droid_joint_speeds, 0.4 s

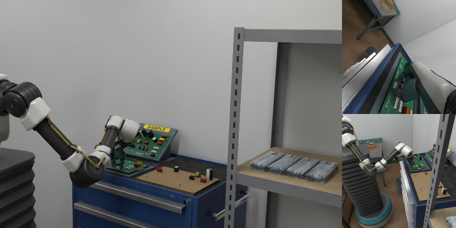R joints 15 34 105 65 -84 -66, 491 -298 24, 33 -6 -94, 26 97 3, 8, tips 14 30 124, 15 61 126, 6 44 68, -10 41 60, -21 40 55. Torso joints 452. Base. Camera -1160 -1129 590, 93 33 -18, 34 -94 3

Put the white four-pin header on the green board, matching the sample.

[0.00, -0.01, -0.02, -0.01, 0.01, -0.02, 1.00, 0.000, 0.000, 0.000, 0.000, 0.000, 0.000, 0.000, 0.000, 0.000, 0.000, 0.000, 0.000, 0.000, 0.000, 0.000, 0.000, 0.000, 0.000, 0.000]
